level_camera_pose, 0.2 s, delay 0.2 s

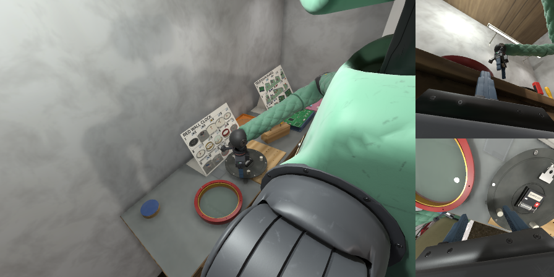R 55 771 713, 1 100 0, 13 0 99, 78. L 49 924 509, -25 -88 41, 85 0 53, 0. Base. Camera 888, -10 60 79, 99 16 0
R514693428501600500513500599078 L512731377475412541585500553000 B500500500

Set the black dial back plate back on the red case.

R520696450501600500554499584078
